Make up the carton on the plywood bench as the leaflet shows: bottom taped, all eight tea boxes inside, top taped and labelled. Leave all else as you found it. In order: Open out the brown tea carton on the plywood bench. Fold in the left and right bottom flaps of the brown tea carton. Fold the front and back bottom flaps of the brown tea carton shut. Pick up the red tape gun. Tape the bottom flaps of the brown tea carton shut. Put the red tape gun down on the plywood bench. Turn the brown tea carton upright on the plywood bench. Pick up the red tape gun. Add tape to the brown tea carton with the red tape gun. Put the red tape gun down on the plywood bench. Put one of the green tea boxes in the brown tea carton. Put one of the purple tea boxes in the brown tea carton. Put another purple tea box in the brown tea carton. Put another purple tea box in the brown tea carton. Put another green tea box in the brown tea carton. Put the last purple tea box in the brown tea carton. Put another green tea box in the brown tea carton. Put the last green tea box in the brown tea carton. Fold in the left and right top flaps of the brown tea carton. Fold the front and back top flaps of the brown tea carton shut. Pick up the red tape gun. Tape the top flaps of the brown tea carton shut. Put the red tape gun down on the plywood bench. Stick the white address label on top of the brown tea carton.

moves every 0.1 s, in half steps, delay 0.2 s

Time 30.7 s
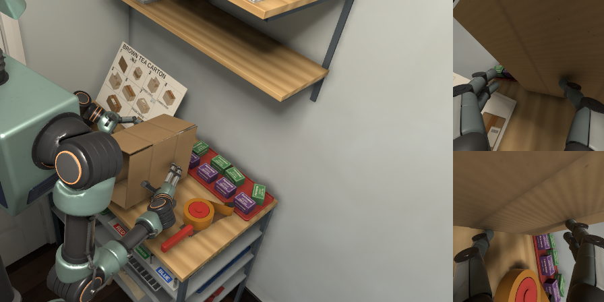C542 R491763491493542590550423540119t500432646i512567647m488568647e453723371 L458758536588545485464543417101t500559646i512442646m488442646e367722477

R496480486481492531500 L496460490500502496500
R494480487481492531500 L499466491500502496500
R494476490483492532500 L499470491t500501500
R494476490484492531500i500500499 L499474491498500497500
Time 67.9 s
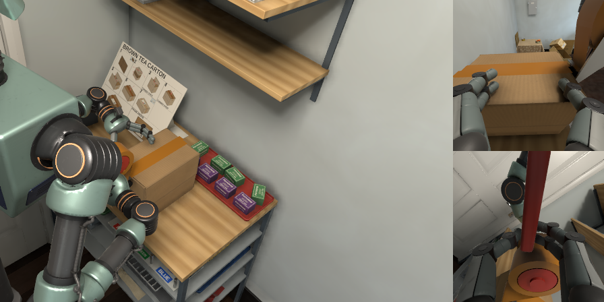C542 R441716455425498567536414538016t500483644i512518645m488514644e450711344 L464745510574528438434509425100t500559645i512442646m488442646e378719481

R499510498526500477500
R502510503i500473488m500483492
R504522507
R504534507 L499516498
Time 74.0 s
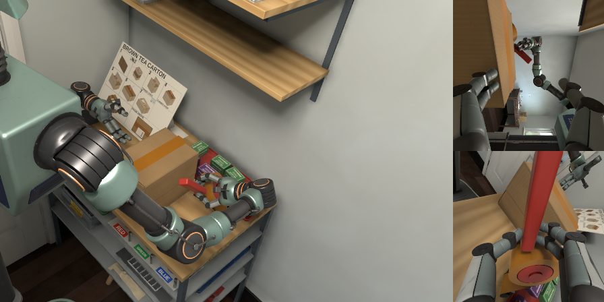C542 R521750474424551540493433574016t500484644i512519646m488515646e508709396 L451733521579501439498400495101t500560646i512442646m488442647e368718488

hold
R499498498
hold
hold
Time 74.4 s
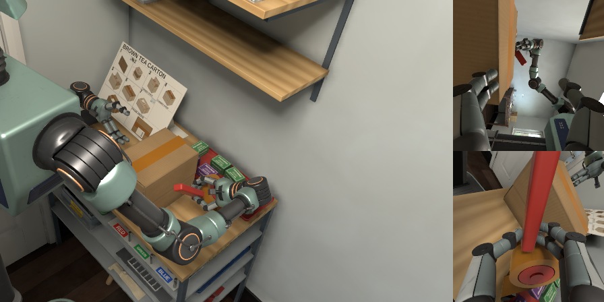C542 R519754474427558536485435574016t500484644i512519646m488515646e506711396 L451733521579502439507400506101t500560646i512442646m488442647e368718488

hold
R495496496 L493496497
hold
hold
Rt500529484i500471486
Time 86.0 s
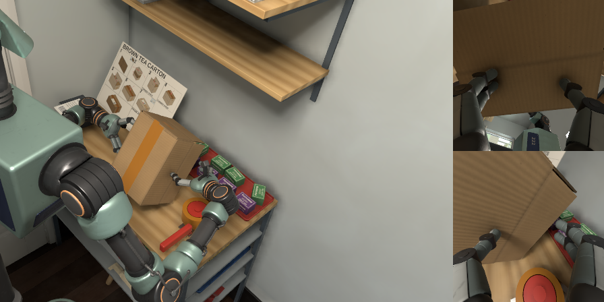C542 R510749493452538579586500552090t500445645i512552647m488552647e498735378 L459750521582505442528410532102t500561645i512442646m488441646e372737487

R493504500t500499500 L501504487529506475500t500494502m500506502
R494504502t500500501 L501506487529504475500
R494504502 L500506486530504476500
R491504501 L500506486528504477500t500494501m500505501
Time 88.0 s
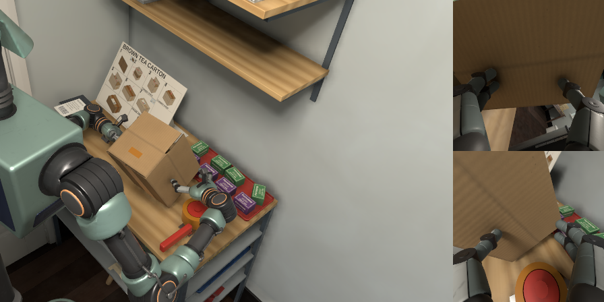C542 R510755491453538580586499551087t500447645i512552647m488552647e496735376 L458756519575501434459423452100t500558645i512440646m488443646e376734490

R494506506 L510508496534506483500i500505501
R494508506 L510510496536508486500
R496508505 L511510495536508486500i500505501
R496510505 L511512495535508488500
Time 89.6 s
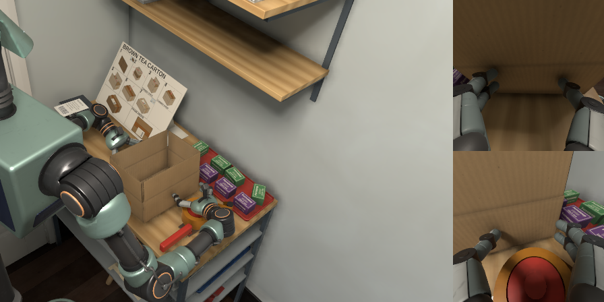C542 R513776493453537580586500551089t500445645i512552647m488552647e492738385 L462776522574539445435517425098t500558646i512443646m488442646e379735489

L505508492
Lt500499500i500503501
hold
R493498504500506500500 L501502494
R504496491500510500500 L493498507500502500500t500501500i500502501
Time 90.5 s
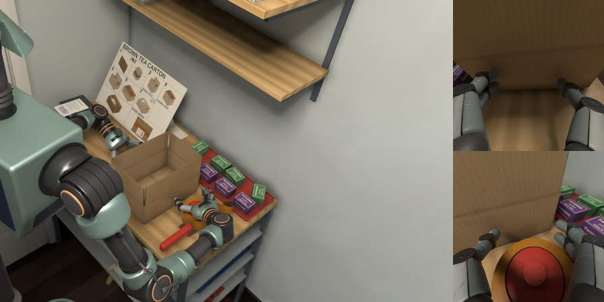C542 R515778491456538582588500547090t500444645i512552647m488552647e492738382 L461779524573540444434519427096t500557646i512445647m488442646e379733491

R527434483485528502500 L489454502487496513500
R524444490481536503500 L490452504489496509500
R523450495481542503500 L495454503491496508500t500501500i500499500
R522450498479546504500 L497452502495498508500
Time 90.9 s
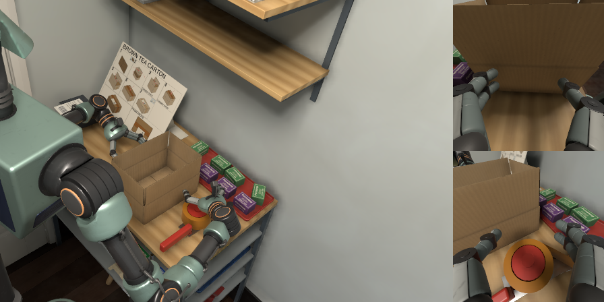C542 R523762486470544585595504531088t500446646i512552647m488552647e498732369 L459769526571541442435505424099t500558646i512443647m488442646e378733492

R522450498478544502500 L497452499499500506500
R524452497478544502500 L499452498502500503500
R525450498478546502500 L501452497502500503500
R525450498478546502500 L500452496502500503500
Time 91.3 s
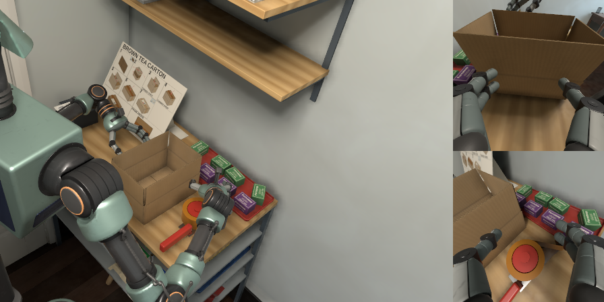C542 R529752485497558581600508499088t500446646i512552647m488552647e501728364 L458759527569543442436500423100t500559646i512442647m488442646e377733492

R527452497478546502500 L499452498502500503500
R527452497476546503500 L499452498505500504500
R527452497476546503500 L499452498505500504500
R525452498478546502500 L500452496502500503500
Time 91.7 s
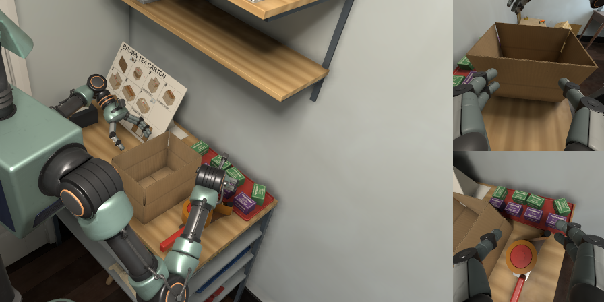C542 R536742484521570568593507464088t500446646i512552647m488552647e502731372 L459749526568547443436500423100t500559646i512442647m488442646e378733492

R522456501478542502500 L501456497502500503500
R512472500485526502500 L499472498
hold
hold
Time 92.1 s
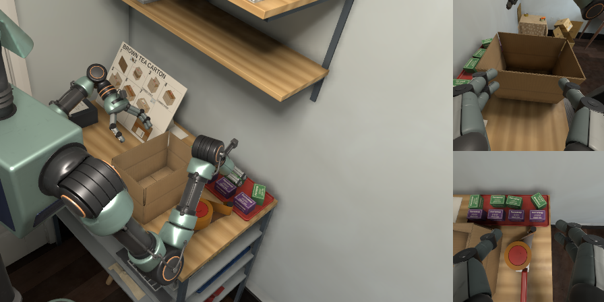C542 R541733484537580547577501437088t500446646i512552647m488552647e497736396 L459740526567550445436500423100t500559646i512442647m488442646e379732493

hold
hold
hold
L498500501
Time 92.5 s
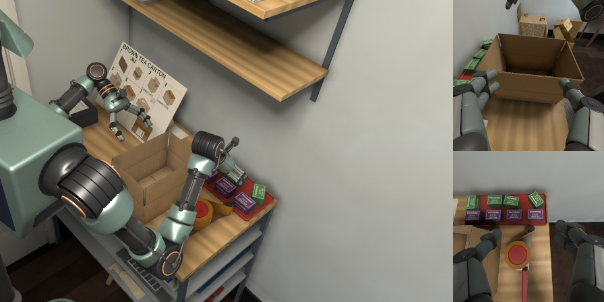C542 R542733484538581545576500435088t500446646i512552647m488552647e496736400 L459740526567550445436500423100t500559646i512442647m488442646e380732493

hold
hold
hold
B502503500
B506511498
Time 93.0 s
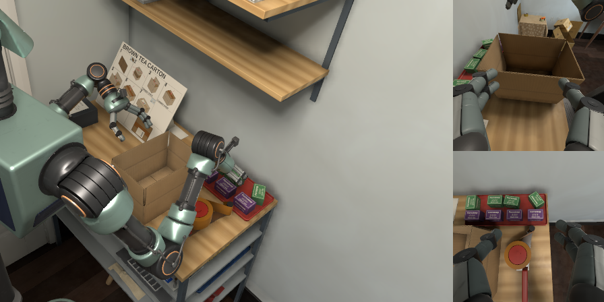C542 R542733484538581545576500435088t500446646i512552647m488552647e496736400 L459740526567550445436500423100t500559646i512442647m488442646e380732493

B513523497
B520535495
B525544494
B528550493
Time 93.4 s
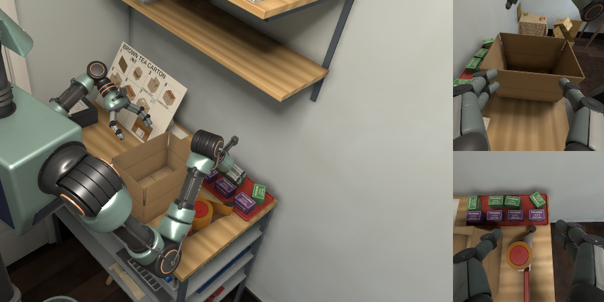C542 R541733485538581546576501435088t500446646i512552647m488552647e493736405 L459740528566550445436500423100t500559646i512442647m488442646e378732498

B530554493
B531554492
B530551493
B527546493
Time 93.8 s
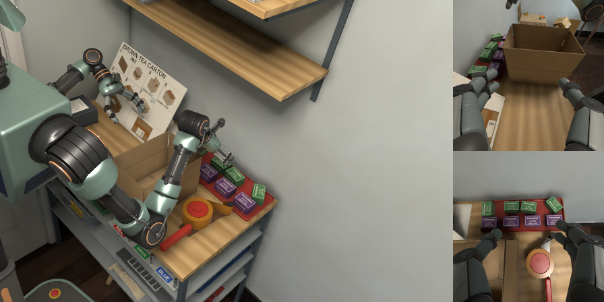C542 R531733504539581544575500434088t500446646i512552647m488552647e482736424 L449740548565550443435500424100t500559646i512442647m488442646e368732520

B522538495
B516529496
B509517498
hold
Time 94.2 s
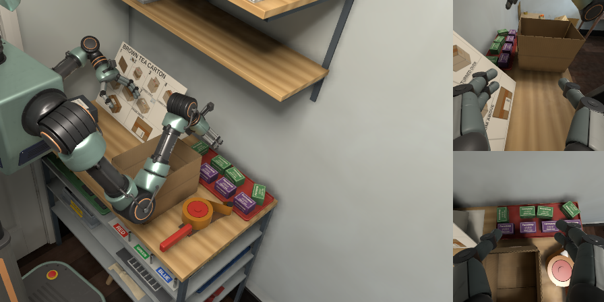C542 R521733525540581543574500432088t500446646i512552647m488552647e472736442 L440740571564550442433500426100t500559646i512442647m488442646e360732541

hold
hold
hold
hold
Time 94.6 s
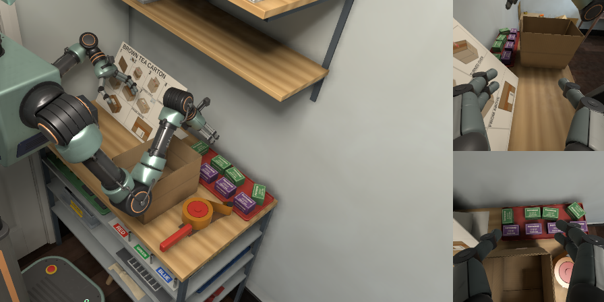C542 R519733528540581543573500432088t500446646i512552647m488552647e470736446 L438740574564550441433500426100t500559646i512442647m488442646e358732545

hold
hold
hold
hold
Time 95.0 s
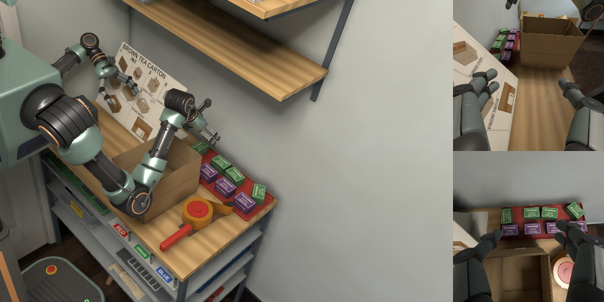C542 R519733528540581543573500432088t500446646i512552647m488552647e470736446 L439740574564550441433500426100t500559646i512442647m488442646e358732545

hold
B499497499
B498488497
B495473493
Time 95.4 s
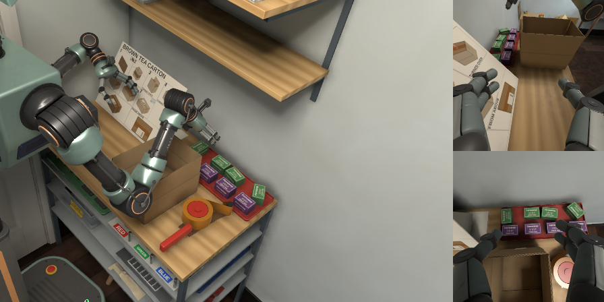C542 R519733528540581543573500432088t500446646i512552647m488552647e470736446 L439740574564550442433500426100t500559646i512442647m488442646e358732545

B491458488
B489449485
B489447485
B490451486
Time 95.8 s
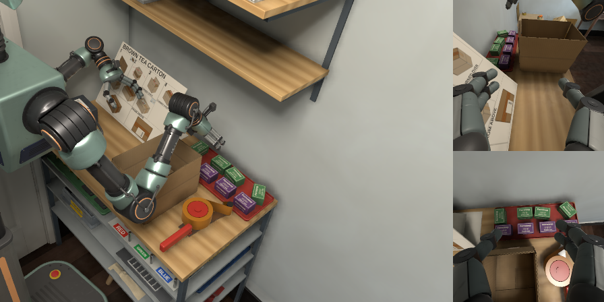C542 R526733519541581542572499430088t500446646i512552647m488552647e477736437 L447740567563549440431500427100t500559646i512442647m488442646e367732537

B492462489
B495478494
hold
hold
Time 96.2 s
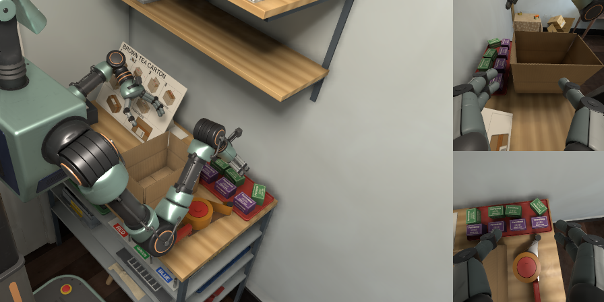C542 R544733496542581541569501428088t500446646i512552647m488552647e490736417 L467740546560551438428500430100t500559646i512442647m488442646e384732522

hold
hold
hold
hold
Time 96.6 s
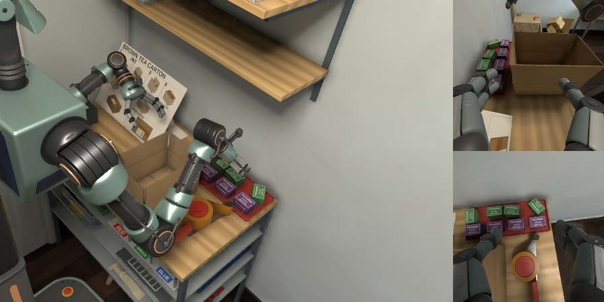C542 R545733494543581541569500427088t500446646i512552647m488552647e490736416 L468740546560550437428500431100t500559646i512442647m488442646e385732521

hold
hold
hold
hold
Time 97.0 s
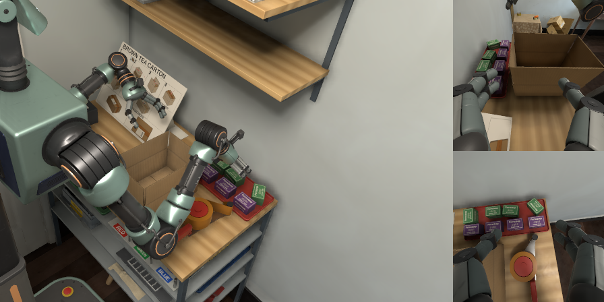C542 R546733493543581541569501427088t500446646i512552647m488552647e491736415 L469740544560550438428500431100t500559646i512442647m488442646e386732521

R492504486501478494500t500506500i500494500m500494500 L511500501507504497500t500506500i500494500m500493501
R484510474500456490500t500512500i500488500m500488500 L524502504515508490500t500515500i500486500m500485501
R482512468498446488500 L529502505517512489500t500512501m500488501
R481510469500444490500t500508500i500495500m500495500 L528502506518512491500t500508500i500490500m500491500
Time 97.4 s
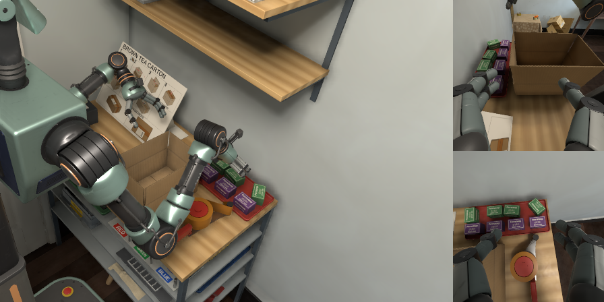C542 R545733494542581542570500429088t500447646i512552647m488552647e492735412 L468740545560550438428500431100t500559646i512442647m488442646e387731521

R480510472501444489500t500496500 L526502510520510489500t500504499
R479510473501444489500t500502499i500493499m500493499 L526502510518510488500
R477510475500446490500t500502500i500497500m500498500 L526504510517510489500
R480510475498446488500t500512499i500492499m500492499 L526504510517510489500
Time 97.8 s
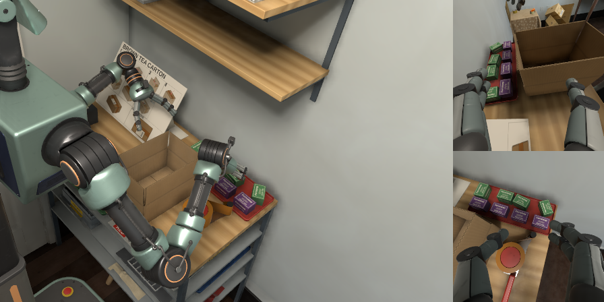C542 R541736487528577557593491465067t500457646i512542647m488541647e502724385 L476741547559554440422516439126t500573646i512426647m488427647e392728522

R482510474500444487500t500525495i500483497m500483497 L526504510517510489500
R482510474501444489500t500499500i500502500m500501500 L526502510520510489500
R482510474500446490500t500493501m500506501 L525502508518510491500
R480510475498446488500 L525502508517510489500
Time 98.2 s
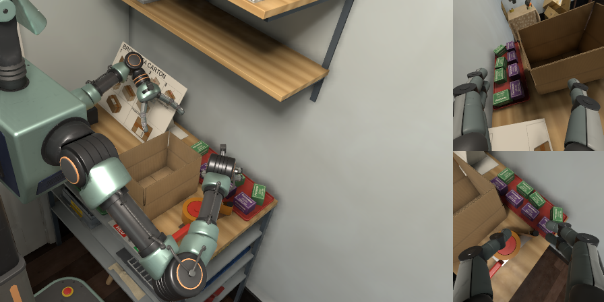C542 R537739482510576564598482505048t500467645i512533646m488533646e510704368 L482742550559556442420530448126t500575645i512426647m488426647e397724524

R478510476500446487500 L523504510517510489500
R480510475500446487500t500498500 L524502511518510488500
R480510475500444487500 L526502510518510488500
R478510476500446487500 L526502507517510489500
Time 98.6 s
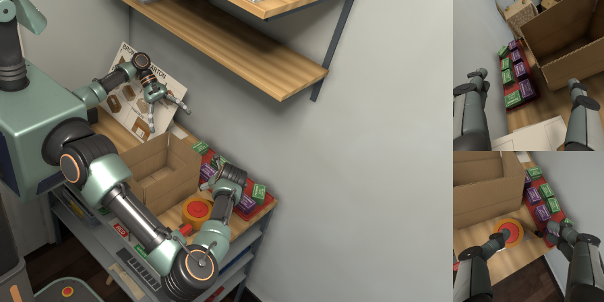C542 R533742477491576564587475543060t500461646i512538646m488538647e514692364 L488744552558559445419542460126t500575645i512426647m488426647e402721525

R480514478502448483500 L525504508518510491500
R481518479502448480500 L526502510520510489500
R481518482504450479500 L523504507517508489500
R479520483505450478500 L522506505515508490500
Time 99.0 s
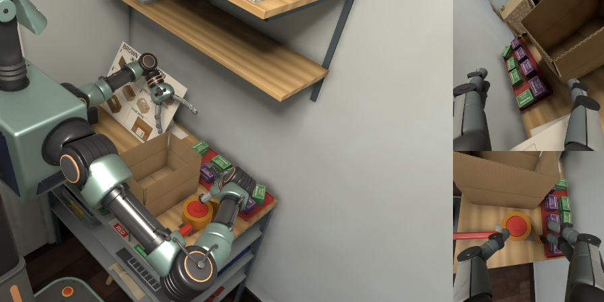C542 R529744473476578558564468569061t500460645i512539646m488539647e513695365 L494745553559561447420552471126t500575645i512426647m488426647e406716526

R479520483506450475500 L520512497514508492500
R482520484506450475500 L520516489511506494500
R481520482505450478500 L516524482506504495500
R479520483505452478500 L515528478506502495500
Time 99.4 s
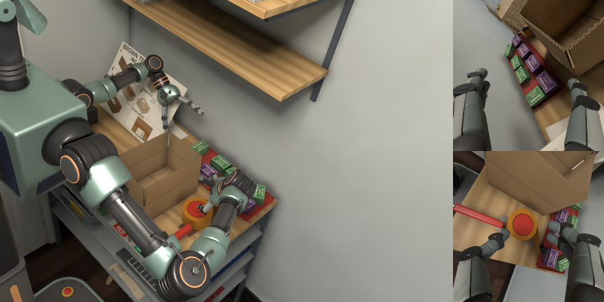C542 R525750469468581549523456587062t500460645i512539646m488539647e511702367 L500747555560563451423562485126t500575645i512426647m488426647e409713526

R479522483506450475500 L516530475506502498500
R479520483506450475500 L516530475506502498500
R480520485505450478500 L517528476505502496500
R480522485505452478500 L516528475505502496500
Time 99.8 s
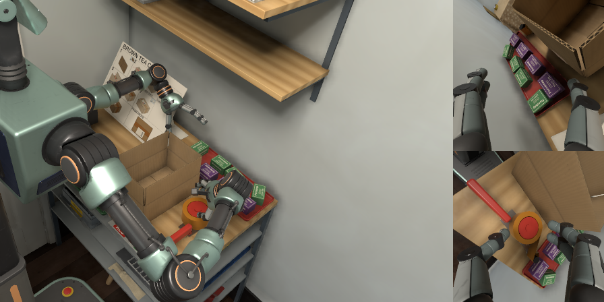C542 R521755465465585540482452586062t500460645i512539646m488539647e508708369 L504753551561564453424564490126t500575645i512426647m488426647e411714523

R482526487501454476500 L516526475503502497500
R480534488497458474500 L516526469
R482548494487472472500 L515522470
R484558500481484469500 L512520473
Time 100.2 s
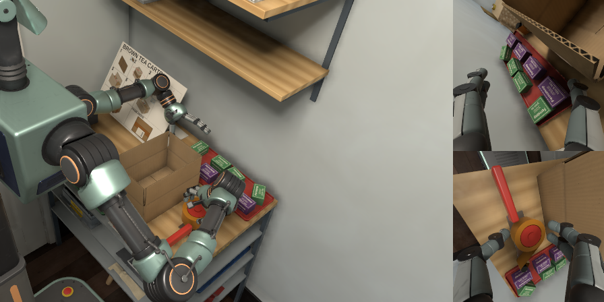C542 R518761462467589531445456571062t500460645i512539646m488539647e504715371 L509760545561564453425566493126t500575645i512426647m488426647e413714520

R490540503484492480500 L506512482
R494516502 L501504492
R497502500497500497500
hold
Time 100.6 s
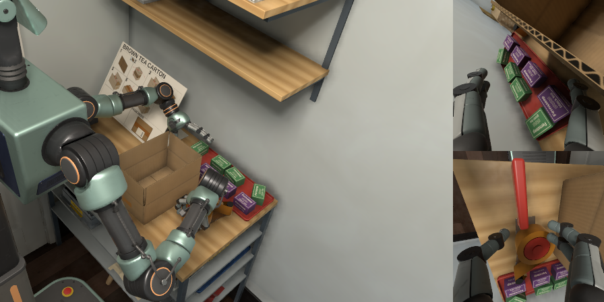C542 R515771461480597517428474565062t500460645i512539646m488539647e491730381 L512764540561564453425566493126t500575645i512426647m488426647e415714518

hold
L496498498
hold
R497498500
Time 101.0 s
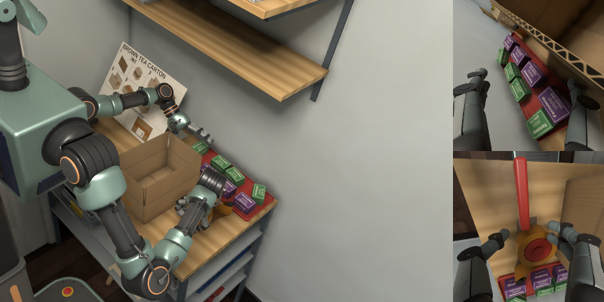C542 R515772461482597516428475565062t500460645i512539646m488539647e490731382 L512764540561564454425566493126t500575645i512426647m488426647e415714518

hold
L494496499
hold
hold
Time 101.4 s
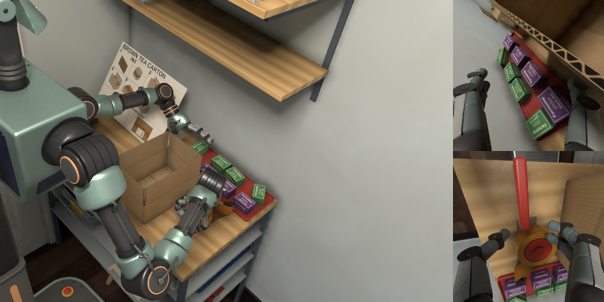C542 R515772461482597516428475565062t500460645i512539646m488539647e490731382 L512765540561564453425566493126t500575645i512426647m488426647e415714518

hold
R494518502494500492500t500508500i500492500m500492500
R490538503487500484500t500504500i500497500m500497500
R488546504485500481500t500515497i500488498m500488498
R488544504482498481500t500505500i500495500m500495500
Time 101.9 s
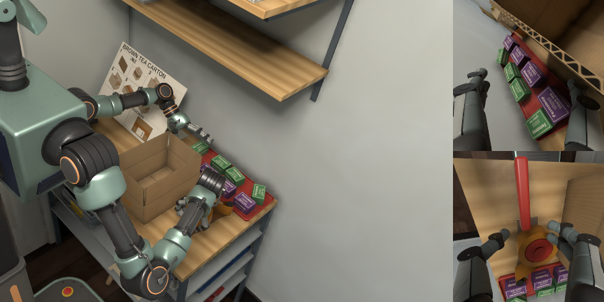C542 R515772461483597516428476565061t500460645i512539646m488539647e488733384 L512764540561564454425566493126t500575645i512426647m488426647e415714518

R490542503483500483500t500510500i500489500m500490500
R493536501489500486500t500507500i500494500m500494500
R497522500492500491500t500501501i500499501m500498501
R499508498t500503500i500498500m500498500
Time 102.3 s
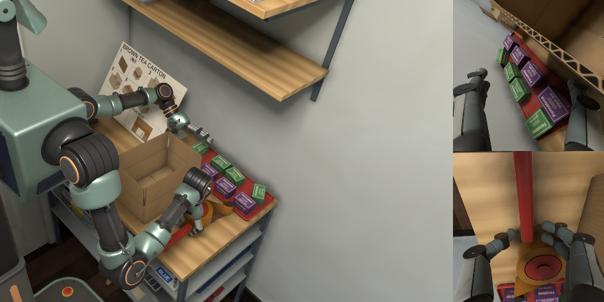C542 R514784462496600503425495566040t500471645i512529646m488529646e473742395 L512764540561564454425566493126t500575645i512426647m488426647e415714518

Rt500515495i500488497m500488497
Rt500503500i500497500m500497500
Rt500503501i500497501m500496501
Rt500500501i500499501m500499501
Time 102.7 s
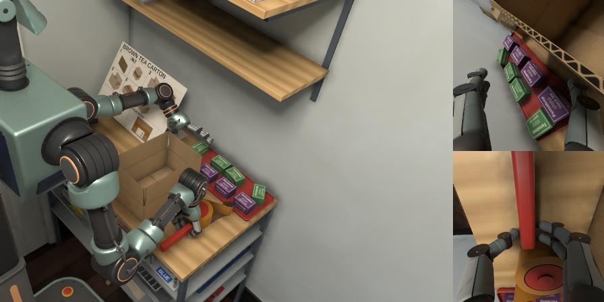C542 R514787462500600500425500567027t500478644i512523646m488523646e469743398 L512764540561564454425566493126t500575645i512426647m488426647e415714518

Rt500516494i500487496m500487496
Rt500528485i500477490m500477490
Rt500502499i500498499m500497499
Rt500513495i500489497m500488496
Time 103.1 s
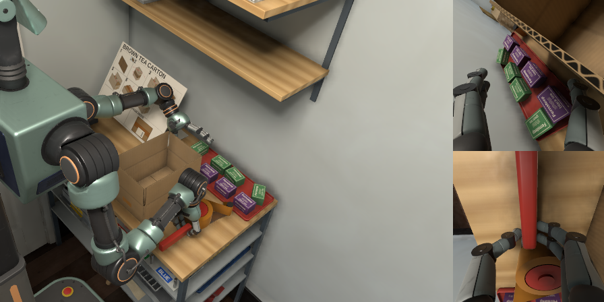C542 R514787462500600500425500567018t500483644i512519646m488519646e469743398 L512764540561564453425566493126t500575645i512426647m488426647e415714518

R497496500t500525487i500479492m500479491
Rt500530484i500476490m500475489
Rt500529483i500476489m500475489
hold
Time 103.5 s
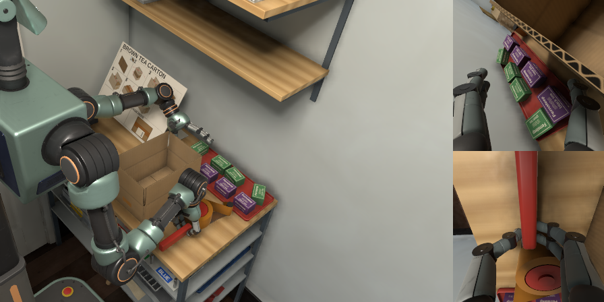C542 R514787462500600500425500567017t500484644i512518646m488518646e469743398 L512764540561564454425566493126t500575645i512426647m488426647e415714518

hold
R495482507503506513500
R494466515506514526500
R498460517507518531500
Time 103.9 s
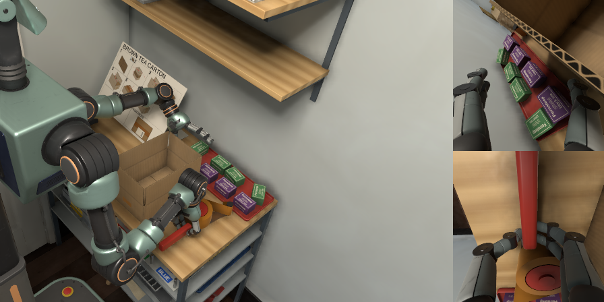C542 R514787462500600500425500567015t500485644i512518646m488517646e469743398 L512764540561564454425566493126t500575645i512426647m488426647e415714518

R497458515506518533500t500527485i500474488m500473487
R498456514506518533500
R499456511506518533500
R503456510506518533500
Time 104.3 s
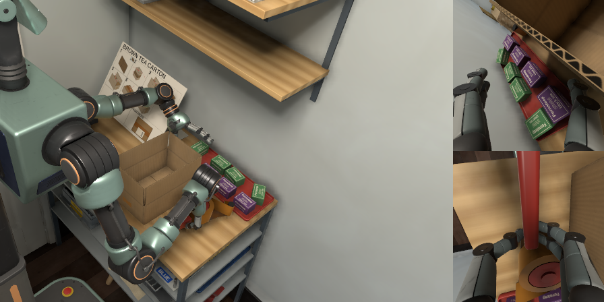C542 R513780465480598505435483574015t500486643i512519646m488518647e481740398 L512765540561564453425566493126t500575645i512426647m488426647e415714518

R505460509508518532500
R508460509508518532500t500526486
R508460507507518531500
R511460504507518531500
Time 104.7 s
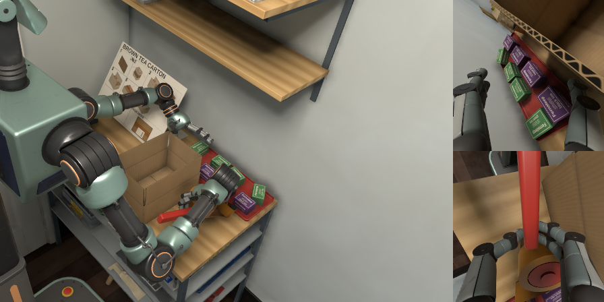C542 R513771468458590513452466581015t500486643i512519646m488518647e492734397 L512764540561564454425566493126t500575645i512426647m488426647e415714517

R512460503506518533500
R514462502506518533500
R516464500508518532500
R519464498507518531500
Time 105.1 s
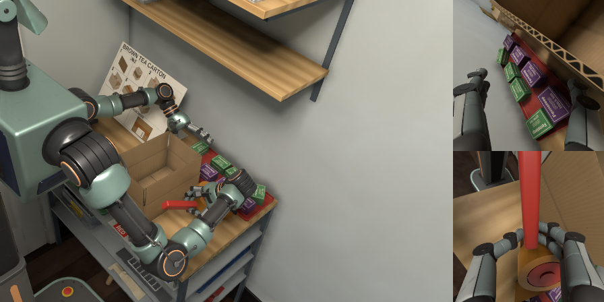C542 R515763469440577523473454585015t500486643i512519646m488518647e500729395 L512764540561564454425566493126t500575645i512426647m488426647e415714517

R520458497508518532500
R518450493508518532500
R511444488508518529500
R496446475513516528500
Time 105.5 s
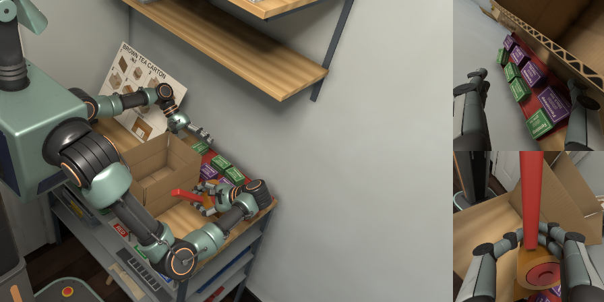C542 R519757470429561533494447585015t500486643i512519646m488518647e505724393 L512765540561564454425566493126t500575645i512426647m488426647e414714517

R473458460517516527500
R446480446520514525500
R427494435523512525500
R421500430524512524500
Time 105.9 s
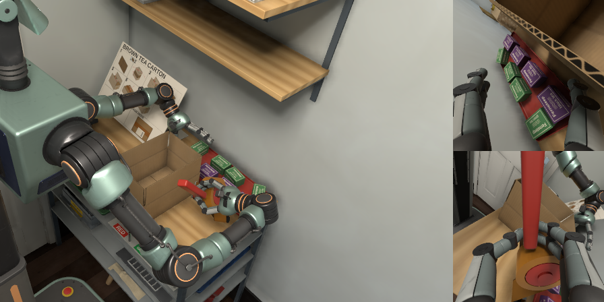C542 R520745465421539548520442579015t500486643i512518646m488517646e507718382 L512765540561564453425566493126t500575645i512426647m488426647e414714517

R421502430526512523500
R418502430527512524500
R415502429526512526500
R412502432523510522500
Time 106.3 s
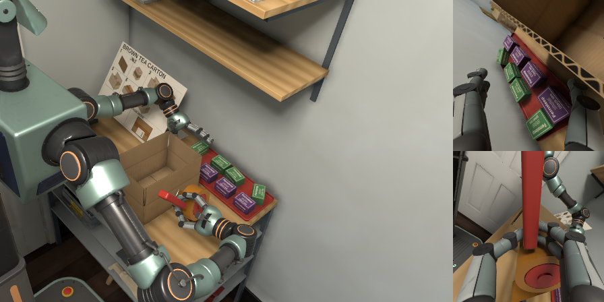C542 R504745451422516560538435566015t500485643i512518646m488517646e503704359 L512764540561564453425566493126t500575645i512426647m488426647e414714518

R409502437522508518500
R406498453517506509500
R400496468513502500500
R394498480508500494500
